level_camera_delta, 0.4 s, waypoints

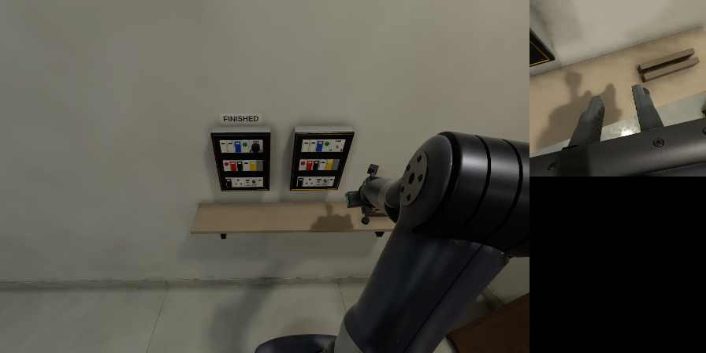R 334 534 500, 23 79 57, 97 -22 -8, 36. Base. Camera 1459, 0 64 77, 100 0 0

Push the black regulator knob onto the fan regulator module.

R556568507450495527500
